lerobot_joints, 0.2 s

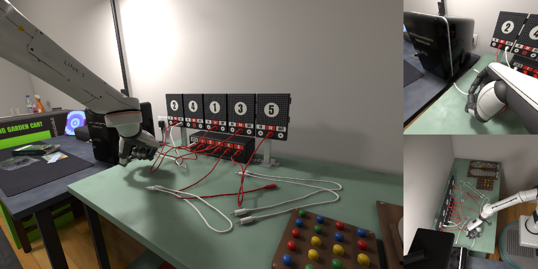R joints -8 10 119 -104 -33 135, 593 223 810, -11 46 -88, 96 27 1, 0, tips 24 58 154, 26 78 158, 9 62 97, -14 58 87, -30 57 78. Torso joints 328. Base. Camera 224 -402 1097, 77 58 -28, 59 -81 -6
{"j1.pos": -8.2, "j2.pos": 10.4, "j3.pos": 119.3, "j4.pos": -103.9, "j5.pos": -33.3, "j6.pos": 134.7, "grip.pos": 0, "thumb_x.pos": 23.7, "thumb_y.pos": 57.8, "thumb_z.pos": 153.6, "index_x.pos": 26.2, "index_y.pos": 77.7, "index_z.pos": 158.3, "middle_x.pos": 9.2, "middle_y.pos": 62.3, "middle_z.pos": 97.3, "ring_x.pos": -14.0, "ring_y.pos": 58.4, "ring_z.pos": 86.6, "little_x.pos": -30.4, "little_y.pos": 56.7, "little_z.pos": 78.4, "t1.pos": 327.9, "forward.pos": 0.0, "left.pos": 0.0, "turn_left.pos": 0.0}

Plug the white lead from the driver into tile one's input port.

{"j1.pos": -8.5, "j2.pos": 10.3, "j3.pos": 119.6, "j4.pos": -103.7, "j5.pos": -33.0, "j6.pos": 134.4, "grip.pos": 0, "thumb_x.pos": 24.6, "thumb_y.pos": 57.3, "thumb_z.pos": 154.3, "index_x.pos": 26.9, "index_y.pos": 72.1, "index_z.pos": 155.9, "middle_x.pos": 9.2, "middle_y.pos": 62.3, "middle_z.pos": 99.3, "ring_x.pos": -14.0, "ring_y.pos": 58.0, "ring_z.pos": 88.5, "little_x.pos": -29.6, "little_y.pos": 56.7, "little_z.pos": 79.5, "t1.pos": 327.9, "forward.pos": 0.2, "left.pos": 0.0, "turn_left.pos": 0.0}
